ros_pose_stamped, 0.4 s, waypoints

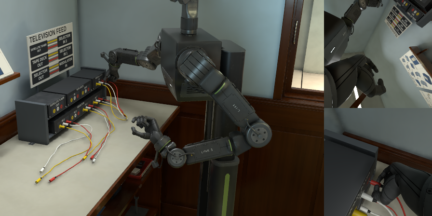R 302 -809 140, 56 7 -83, -48 -79 -39, 1, tips 14 29 90, 16 46 91, 5 38 53, -9 36 47, -19 35 43. L 286 155 292, 91 3 41, 17 89 -43, 11, tips 14 -23 91, 14 -56 92, 6 -37 63, -8 -34 56, -18 -33 50. Base. Camera 481 1547 892, -20 -91 -36, -98 20 3
right_pose: {position: {x: 0.3021, y: -0.8085, z: 0.1396}, orientation: {x: -0.907, y: 0.300, z: -0.266, w: 0.128}}
right_gripper: {position: 0.0008}
right_thumb: {thumb_x: 0.0142, thumb_y: 0.0286, thumb_z: 0.0901}
right_index: {index_x: 0.0156, index_y: 0.0461, index_z: 0.0914}
right_middle: {middle_x: 0.0054, middle_y: 0.0379, middle_z: 0.0531}
right_ring: {ring_x: -0.0085, ring_y: 0.0358, ring_z: 0.0471}
right_little: {little_x: -0.0185, little_y: 0.0352, little_z: 0.0430}
left_pose: {position: {x: 0.2857, y: 0.1545, z: 0.2915}, orientation: {x: -0.141, y: 0.525, z: -0.193, w: 0.817}}
left_gripper: {position: 0.0106}
left_thumb: {thumb_x: 0.0143, thumb_y: -0.0231, thumb_z: 0.0907}
left_index: {index_x: 0.0143, index_y: -0.0557, index_z: 0.0921}
left_middle: {middle_x: 0.0056, middle_y: -0.0369, middle_z: 0.0626}
left_ring: {ring_x: -0.0083, ring_y: -0.0339, ring_z: 0.0557}
left_little: {little_x: -0.0180, little_y: -0.0330, little_z: 0.0502}
base: {forward: 0.0000, left: 0.0000, turn_left: 0.000}

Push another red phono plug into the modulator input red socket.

right_pose: {position: {x: 0.3035, y: -0.8085, z: 0.1398}, orientation: {x: -0.907, y: 0.299, z: -0.266, w: 0.127}}
right_gripper: {position: 0.0000}
right_thumb: {thumb_x: 0.0172, thumb_y: 0.0447, thumb_z: 0.0821}
right_index: {index_x: 0.0186, index_y: 0.0311, index_z: 0.0814}
right_middle: {middle_x: 0.0054, middle_y: 0.0379, middle_z: 0.0530}
right_ring: {ring_x: -0.0086, ring_y: 0.0362, ring_z: 0.0476}
right_little: {little_x: -0.0182, little_y: 0.0352, little_z: 0.0430}
left_pose: {position: {x: 0.2858, y: 0.1546, z: 0.2914}, orientation: {x: -0.142, y: 0.525, z: -0.194, w: 0.817}}
left_thumb: {thumb_x: 0.0144, thumb_y: -0.0225, thumb_z: 0.0907}
left_index: {index_x: 0.0143, index_y: -0.0555, index_z: 0.0920}
left_middle: {middle_x: 0.0055, middle_y: -0.0369, middle_z: 0.0627}
left_ring: {ring_x: -0.0085, ring_y: -0.0341, ring_z: 0.0549}
left_little: {little_x: -0.0174, little_y: -0.0331, little_z: 0.0496}
